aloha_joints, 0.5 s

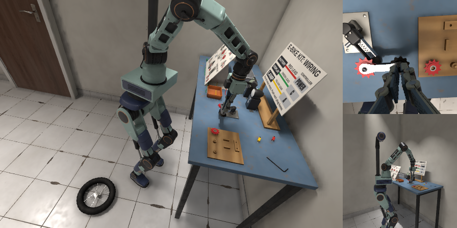R joints 42 40 66 117 -46 55 -164, 447 67 119, 0 -1 -100, 53 -85 1, 6. Torso joints 380. Base. Camera 494 -709 662, -31 68 -66, 86 50 11
[0.733, 0.695, 1.146, 2.036, -0.804, 0.956, -2.859, 0.05, 0.380, 0.000, 0.000, 0.000]

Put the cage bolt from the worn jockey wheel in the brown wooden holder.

[0.696, 0.663, 1.044, 1.954, -0.720, 0.952, -2.569, 0.00, 0.380, 0.000, 0.000, 0.000]
